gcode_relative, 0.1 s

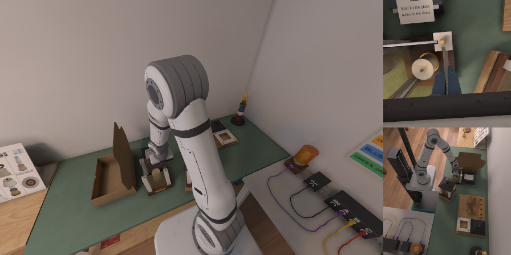R 435 108 148, 18 0 -98, 0 -100 0, 2. Base. Camera 1 117 799, 68 -29 -67, -39 -92 0

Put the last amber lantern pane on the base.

G91 G1 X0.0 Y0.0 Z0.0 A0.0 B0.0 C0.0 S0.2
